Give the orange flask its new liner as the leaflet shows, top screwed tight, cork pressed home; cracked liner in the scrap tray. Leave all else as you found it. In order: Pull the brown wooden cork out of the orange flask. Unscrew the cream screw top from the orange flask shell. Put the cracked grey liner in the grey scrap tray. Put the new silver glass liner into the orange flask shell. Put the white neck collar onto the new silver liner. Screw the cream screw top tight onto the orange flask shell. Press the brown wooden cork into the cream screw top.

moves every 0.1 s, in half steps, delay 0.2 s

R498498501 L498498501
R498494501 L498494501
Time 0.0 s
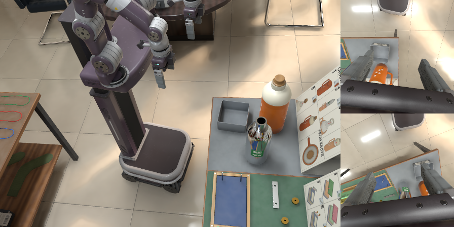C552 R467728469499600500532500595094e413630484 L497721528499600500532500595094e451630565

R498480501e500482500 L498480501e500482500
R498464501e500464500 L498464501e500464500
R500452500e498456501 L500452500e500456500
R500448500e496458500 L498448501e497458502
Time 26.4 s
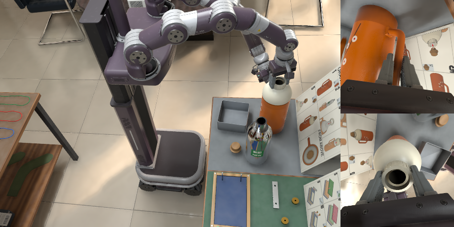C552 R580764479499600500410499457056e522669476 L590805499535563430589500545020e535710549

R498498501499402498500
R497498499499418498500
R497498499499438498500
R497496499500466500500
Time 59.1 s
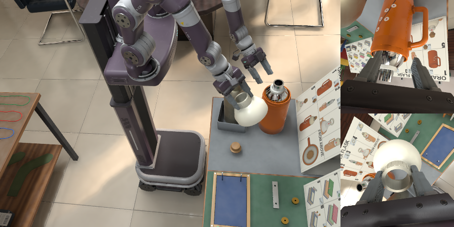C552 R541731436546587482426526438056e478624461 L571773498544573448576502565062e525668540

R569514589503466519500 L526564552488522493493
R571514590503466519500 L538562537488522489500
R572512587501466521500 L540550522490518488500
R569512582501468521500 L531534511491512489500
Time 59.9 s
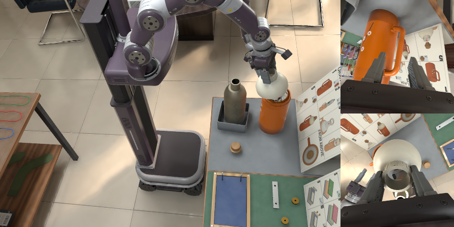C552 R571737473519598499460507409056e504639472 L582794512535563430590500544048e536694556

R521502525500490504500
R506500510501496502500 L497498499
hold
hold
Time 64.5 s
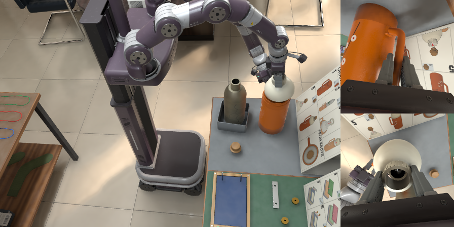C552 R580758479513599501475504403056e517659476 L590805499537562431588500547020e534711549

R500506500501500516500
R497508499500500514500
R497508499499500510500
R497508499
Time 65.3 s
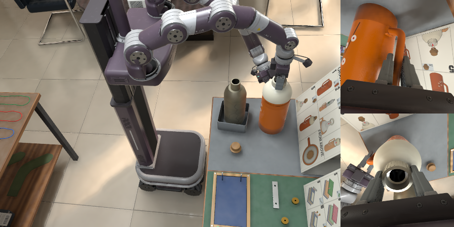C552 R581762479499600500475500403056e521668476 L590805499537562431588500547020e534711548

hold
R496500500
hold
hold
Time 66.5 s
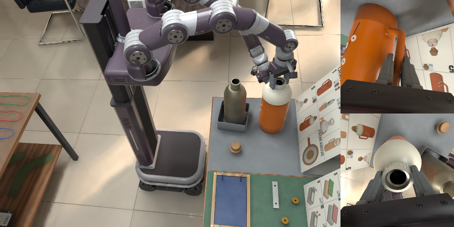C552 R580764479499600500402499482056e522669476 L590805499537562431588500547020e534711549

R499500503502608499500
R499500503502608499500
R499500503501608497500
R498500501501608497500
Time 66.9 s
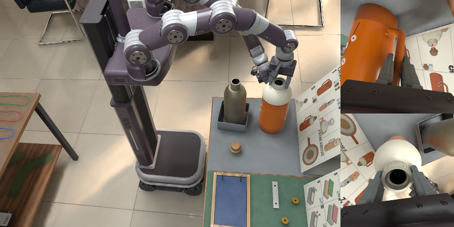C552 R580764479499600500419499558056e522670476 L590805499537562431588500547020e534711549

R498500501501606497500
R500500500501606497500
R501500502501608497500
R500500500501608497500
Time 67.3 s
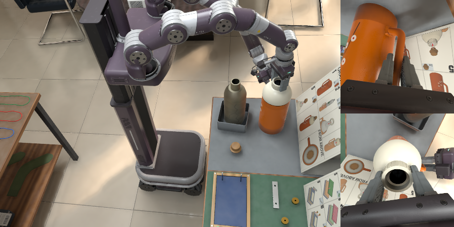C552 R580764479499600500486500599056e522670476 L590805499537562431588500547020e534711548

R500500500501606497500
R500500500501606497500
R500500500501606497500
R500500500501606497500
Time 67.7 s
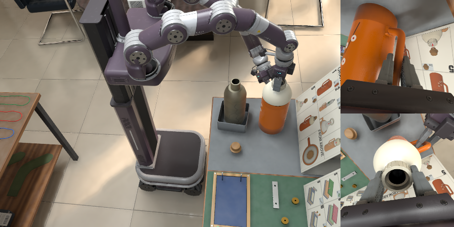C552 R580764479499600500562500578056e522670476 L590805499537562431588500547020e533711548

R500500500501608497500
R499500498499608498500
R499500498499608498500
R497500499499606498500
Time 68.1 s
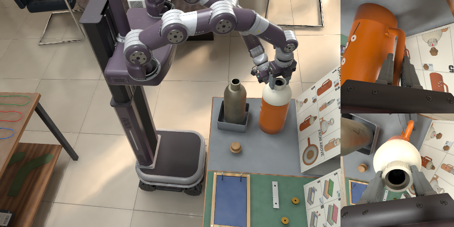C552 R580764479499600500600501499056e522670476 L590805499537562431588500547020e534711548

R497500499499606498500
R497500499499606498500
R497500499500606500500
R497500499502602499500
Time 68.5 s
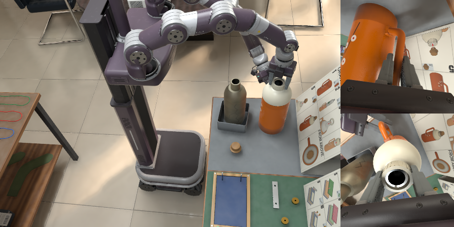C552 R581765479499600500576501435056e522670476 L590805499537562431588500547020e534711548

R497498499499576498500
R497500499500546500514
R497500499500522500500
hold
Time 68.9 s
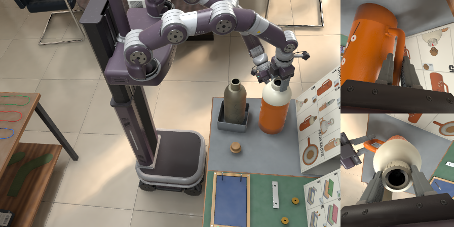C552 R581765479499600500528501404058e522670476 L590805499537562431588500547020e534711548

Re504492500
R497496502499492498500
R497498502499454498500
R497498499500416500500
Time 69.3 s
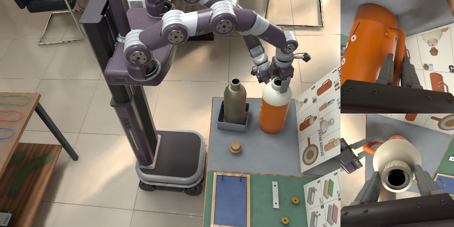C552 R580765479500600500527500404070e522670476 L590805499537562431588500547020e534711548

R497498499500398500500
R497498499500394500500
R498498501500394500500
R498498501500394500500
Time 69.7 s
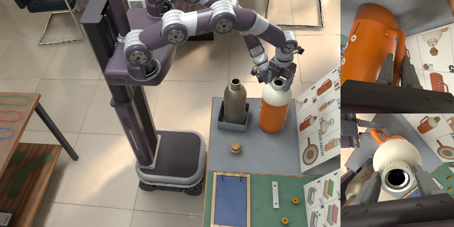C552 R580765479500600500583500444070e522670476 L590805499537562431588500547020e534711549

R497498499500394500500
R497498499500396500500
R497498499500396500500
R496498500500394500500
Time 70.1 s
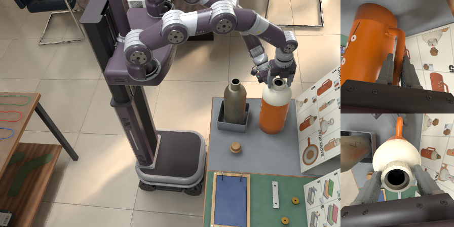C552 R581765479500600500596500529070e522670476 L590805499537562431588500547020e534711548

R496498500499394498500
R497498499499394498500
R498496501498394501500
R498496501498396501500
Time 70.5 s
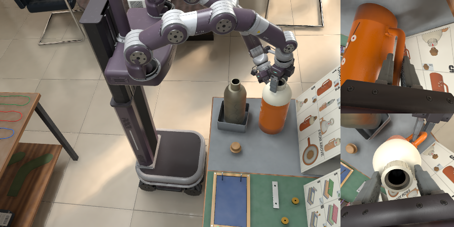C552 R580765479500600500554500584070e522669476 L590805499537562431588500547020e534711548

R497498499500396500500
R497498499500394500500
R496498500500394500500
R496498500499394498500
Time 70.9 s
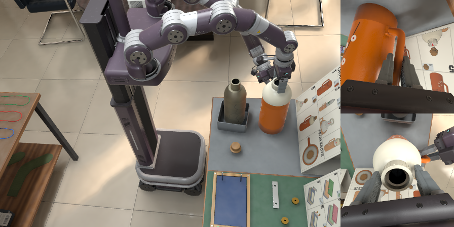C552 R581765479500600501479499598070e522670476 L590805499537562431588500547020e534711548

R497498499499396498500
R498498501498400501500
R498498501498426501500
R497498499500454500500
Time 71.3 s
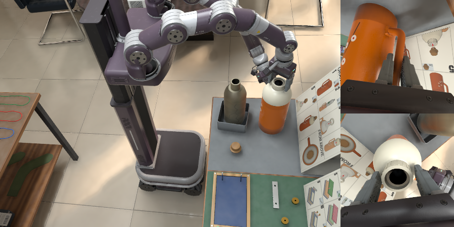C552 R581765479499600500413499549070e522670476 L590805499537562431588500547020e534711548

R496498500500478500500
hold
hold
R497498499499502498471
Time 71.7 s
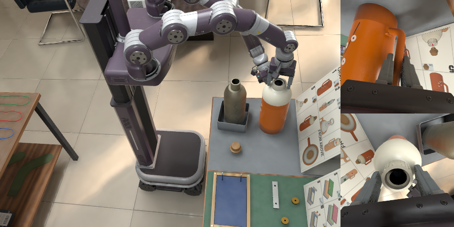C552 R580765479499600500406499535070e522670476 L590805499537562431588500547020e534711548

hold
hold
Re509500499
hold
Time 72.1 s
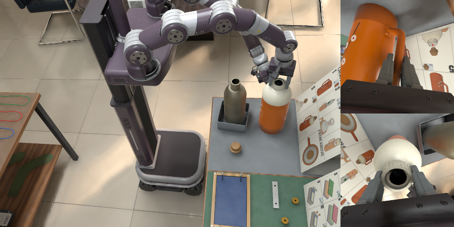C552 R580765479500600500407500536056e522670476 L590805499537562431588500547020e534711548

hold
hold
R498498501502544499500
R498498501502586499500
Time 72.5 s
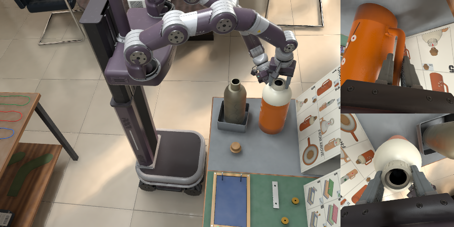C552 R580765479500600500408500539056e522669476 L590805499537562431588500547020e534711548

R498498501502602499500
R498498501502604499500
R498498501502604499500
R498498501502604499500
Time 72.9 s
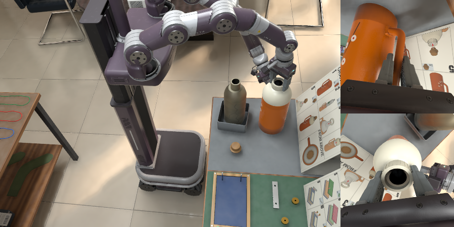C552 R580765479499600500452500588056e522670476 L590805499537562431588500547020e534711549

R498498501502604499500
R498498501502604499500
R498498501502602499500
R498498501502602499500
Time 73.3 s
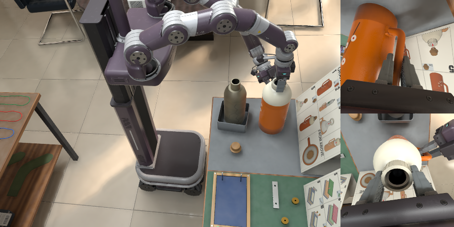C552 R581765479499600500529501596056e522670476 L590805499537562431588500547020e534711549

R498498501501604497500
R498498501501604497500
R498498501501604497500
R498498501501604497500
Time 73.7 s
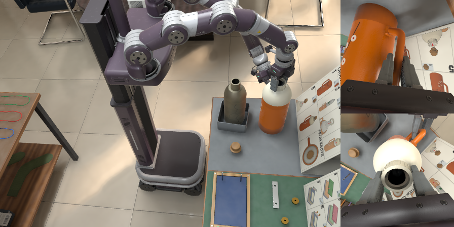C552 R580765479499600500588501548056e522670476 L590805499537562431588500547020e534711549

R498498501501604497500
R498498501501602497500
R498498501501590497500
R498498501501578497500
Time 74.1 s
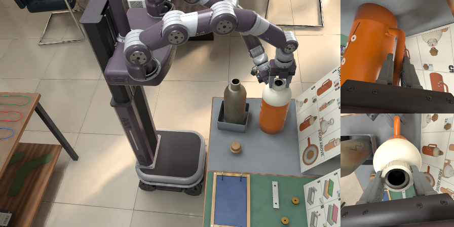C552 R580765479499600500596501473056e522670476 L590805499537562431588500547020e534711549

R498498501501564497500
R498498501501550497500
R498498501499540498500
R498498501499532498500
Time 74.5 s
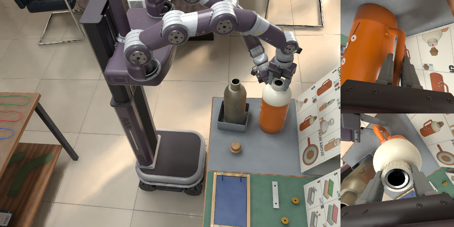C552 R580766479499600500570501428056e522670476 L590805499537562430588500547020e534711549

R498498501499524498500
R498498501501518497500
R500498500499512498500
R500498500499510498500
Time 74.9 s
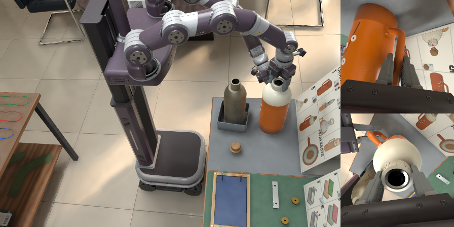C552 R580766479499600500559501419056e522670476 L590805499536562430589500546020e534711549

R496498500500500500500 L497498499500500500500
L496498500
hold
hold
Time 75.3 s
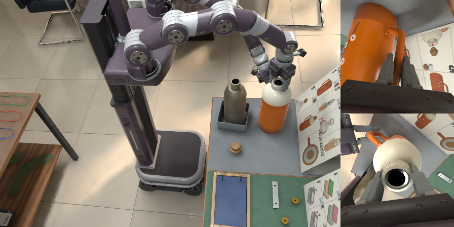C552 R580766479499600500558501419056e522670476 L590805499537562430588500547020e534711549

hold
R497498499500498500519
hold
hold
R497498499500500500500
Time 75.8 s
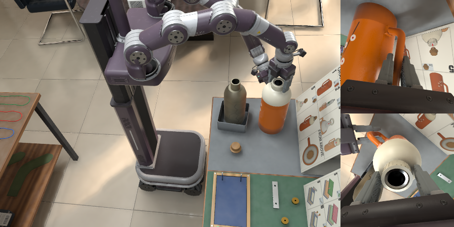C552 R580766479499600501559501419075e522670476 L590805499537562431588500547020e534711549

R498494501
R497478502
R492460498499498498500
R478450488500486493500
R462452477499472484500
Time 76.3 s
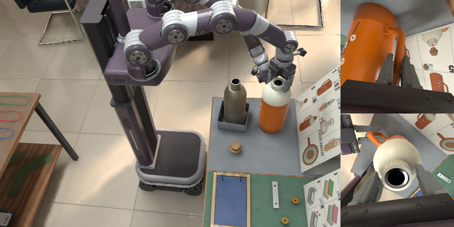C552 R580763479499600500559501419075e521667476 L590805499537562431588500547020e534711549

R438470461494456473500
R419490452489444467500
R411508450483438466500
R414524450478436469497
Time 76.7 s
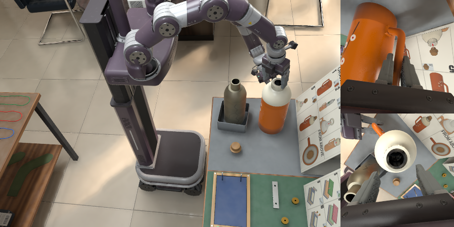C552 R568755472518598499579485441075e509648472 L590805499537562430588500547020e534711549

R421544458473438472500
R430558464468440475500e504526476
R435570465465440479500e519550474
R437580469460444482500e529574472
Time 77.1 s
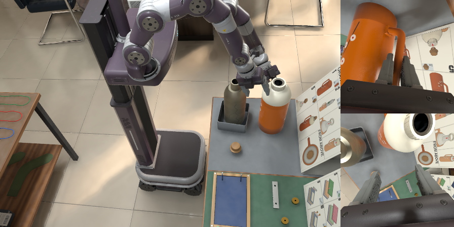C552 R553762463539592497590462481072e504646466 L590805499537562431588500547020e533711549

R442586473459446484500
R447586472455446486500
R454590472452448488500
R458596472449448490500
